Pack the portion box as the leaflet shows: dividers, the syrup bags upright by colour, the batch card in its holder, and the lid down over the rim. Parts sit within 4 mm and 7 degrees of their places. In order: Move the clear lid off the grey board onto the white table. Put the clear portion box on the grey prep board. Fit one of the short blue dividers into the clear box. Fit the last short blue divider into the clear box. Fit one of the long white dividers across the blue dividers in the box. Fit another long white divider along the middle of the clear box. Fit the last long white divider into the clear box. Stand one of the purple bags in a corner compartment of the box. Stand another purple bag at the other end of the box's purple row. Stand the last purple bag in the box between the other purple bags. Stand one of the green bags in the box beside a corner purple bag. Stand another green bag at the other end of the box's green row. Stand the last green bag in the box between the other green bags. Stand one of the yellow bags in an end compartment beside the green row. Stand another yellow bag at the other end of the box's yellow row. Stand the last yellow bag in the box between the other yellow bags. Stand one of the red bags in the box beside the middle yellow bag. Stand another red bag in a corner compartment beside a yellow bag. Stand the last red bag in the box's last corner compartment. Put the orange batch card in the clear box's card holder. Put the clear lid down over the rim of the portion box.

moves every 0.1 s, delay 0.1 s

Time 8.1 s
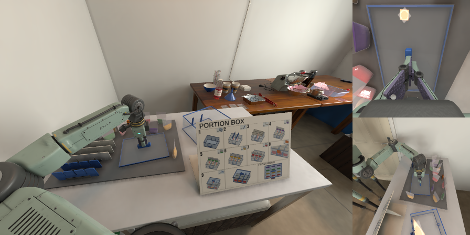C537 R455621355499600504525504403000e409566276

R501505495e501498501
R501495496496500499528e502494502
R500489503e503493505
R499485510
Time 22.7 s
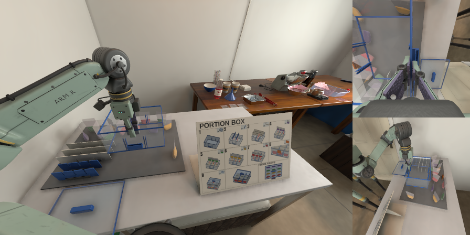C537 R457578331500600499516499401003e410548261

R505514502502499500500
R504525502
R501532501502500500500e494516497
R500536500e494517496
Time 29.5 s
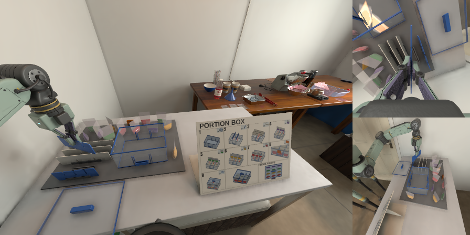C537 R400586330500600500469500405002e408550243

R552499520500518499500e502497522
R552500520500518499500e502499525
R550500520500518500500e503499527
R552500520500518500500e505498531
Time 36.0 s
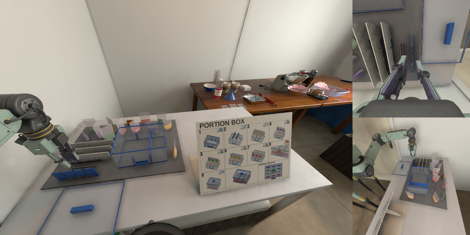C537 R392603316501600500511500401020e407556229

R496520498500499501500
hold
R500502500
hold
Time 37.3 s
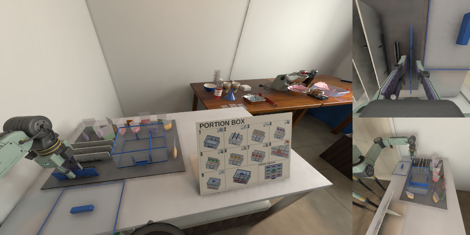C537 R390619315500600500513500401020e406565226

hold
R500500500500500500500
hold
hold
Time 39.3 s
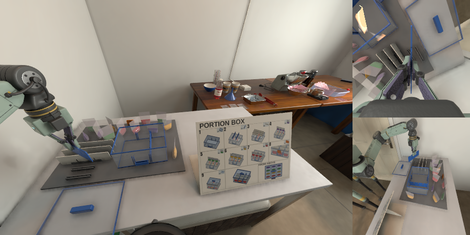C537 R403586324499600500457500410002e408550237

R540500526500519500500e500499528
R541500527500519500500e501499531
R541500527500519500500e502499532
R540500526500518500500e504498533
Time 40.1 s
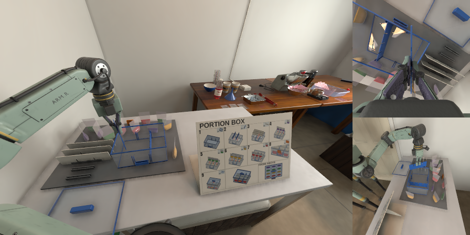C537 R437586346500600499416499445002e410549263

R515509510500508499500e502505513
R505507503
hold
R500500500
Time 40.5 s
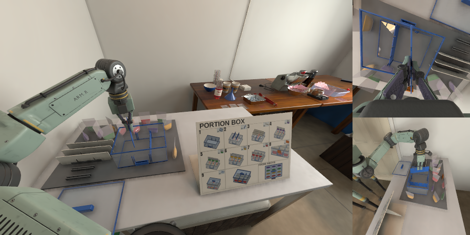C537 R445588351500600499410500457002e412550270

hold
R500501500
R500508500
R500516501501501501500
R500518501501507500500
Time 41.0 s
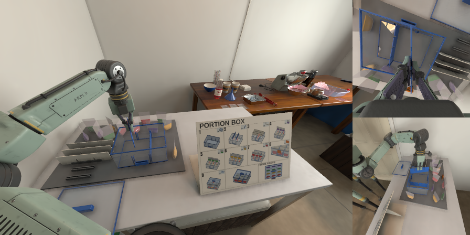C537 R445590351500600499410500457002e412551270

R500515500500514500500
R500513500500517500500e497509500
R500514500500517500500
R500514500500511500500
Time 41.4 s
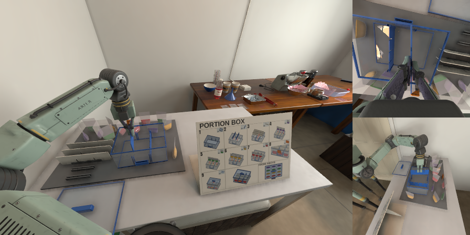C537 R445597351500600500404500472002e410556270

R500517500500506500500
R500524500
R500530500e496513497
R499531500e497512498
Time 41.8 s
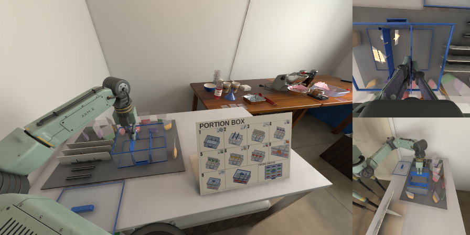C537 R445604351500600500401500483002e408561270

R500529500e497513499
R500522500
R500514500
R500506500
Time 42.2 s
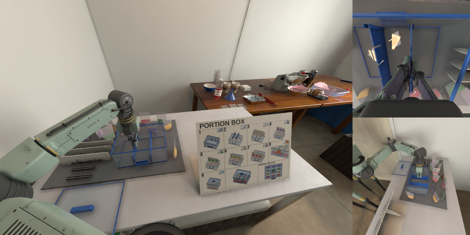C537 R445617351500600500401500483002e407567270

R500502500
hold
hold
R500501500500500500510
hold
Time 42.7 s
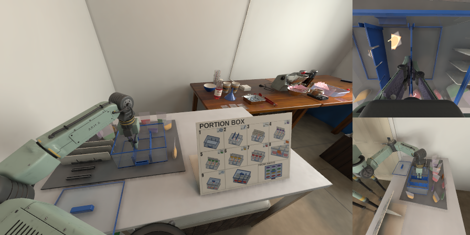C537 R445618351500600500401500483002e407568270

hold
hold
R500494500
R500484500
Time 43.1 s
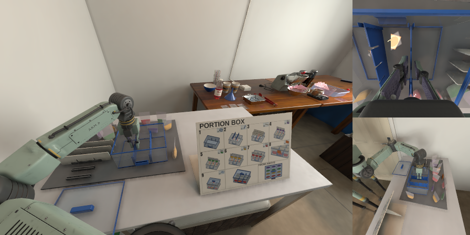C537 R445618351500600500401500483016e407568270

R500474500500496500500e503484500
R500467500500490500500
R498467501500485500504
R495470501500481500500
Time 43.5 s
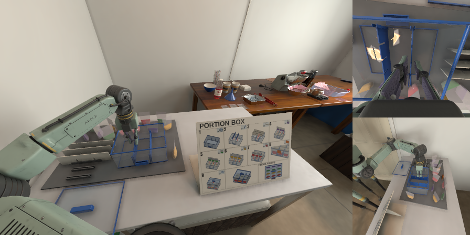C537 R445609351500600500403500477016e408562270

R489478501500480500500e504483497
R482486500499480500500
R475492501500480500500
R470497502500481500500
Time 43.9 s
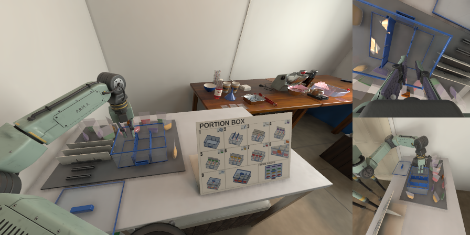C537 R441598351500600500413500450020e409555269

R467500502500481500500e499497493
R466501502500480500500e499496493
R468500502500480501500e499498493
R468500502500480501500e500498497
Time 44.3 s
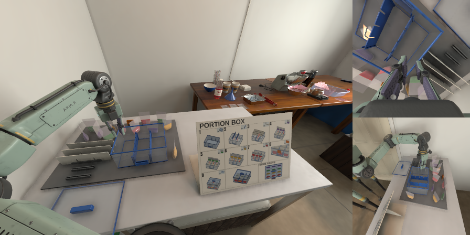C537 R427598352500600500431500427020e409555266

R467500502500480500500e500499497
R467500502500480500500e500499498
R467500501500480501500e500499499
R467500502500480501500e501498501
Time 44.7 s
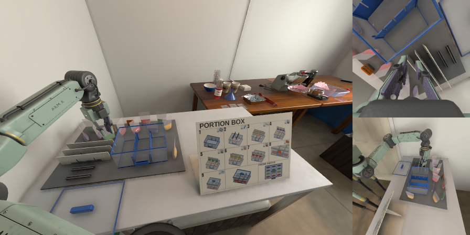C537 R413598353501600500455500411020e409554265

R467500502500480501500
R467500502500481500500
R469501502501481500500
R471504502501480501500
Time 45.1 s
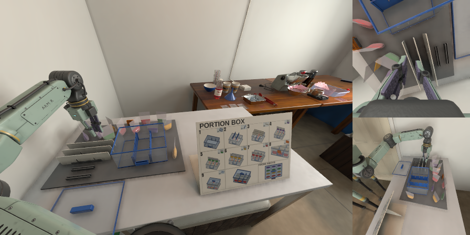C537 R399598354500600499483499401020e409554266

R474511501500482501500e500503505
R476519501500485501500e499506504
R481524501500490501500e498510502
R490525501e497511499
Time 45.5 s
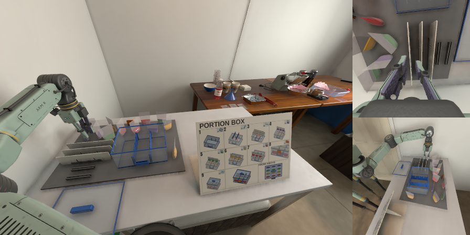C537 R388602354500600500510500400020e409556268

R496520500500499500500
hold
hold
hold
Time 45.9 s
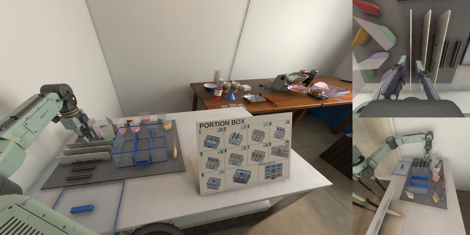C537 R385610355500600499514499401020e408560268

hold
R500508501
R500517501
R500522501501500500500
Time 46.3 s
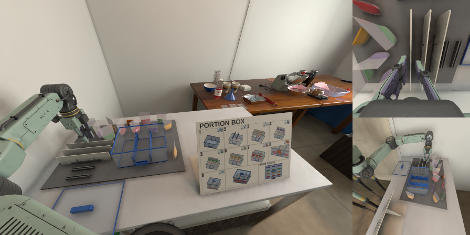C537 R385611355500600500513500401020e408560268

R499520501
R500512500
hold
R500500500
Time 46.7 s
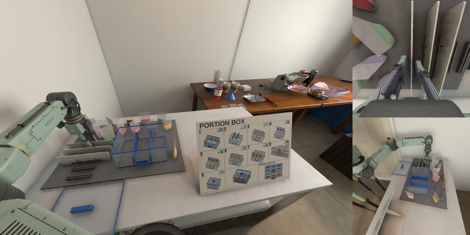C537 R385619355500600500513500401020e407565267

R499499500500500500480
hold
R500500500
hold
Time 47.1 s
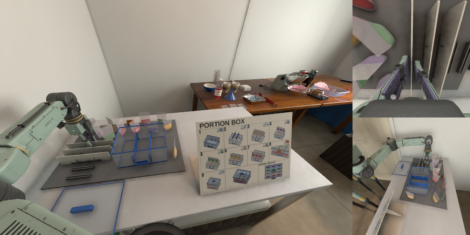C537 R385618355500600500513500401011e407565267

hold
hold
hold
hold
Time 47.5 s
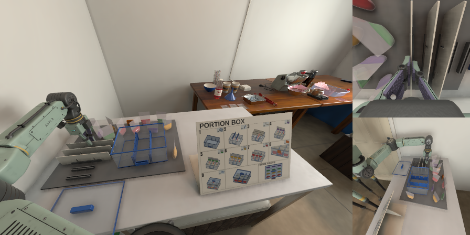C537 R385619355500600500513500401002e407565267

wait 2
R500491500
R500480500e503487502
R500466500500502500500e505481504
R501455500500503500500e507477505
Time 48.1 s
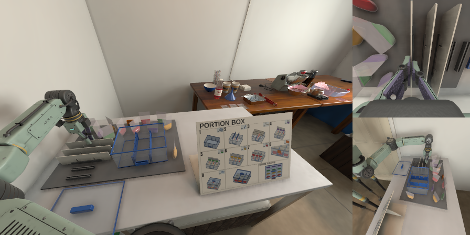C537 R385615355500600500513500401002e407563268

R503449501500504500500e509476507
R508450501500504501500e509477508
R521458502499504500500e509479505
R534467504499505500500e508482501
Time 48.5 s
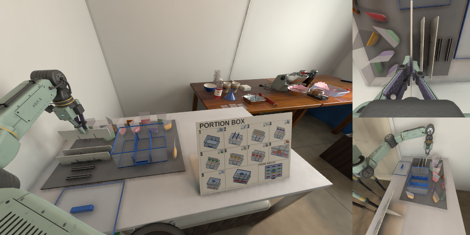C537 R386595355500600501508501400002e411553270

R545482506500505500500e504489500
R550493506500504500500e502494499
R553499506500504499500e502495501
R551500506499504499500e504495504
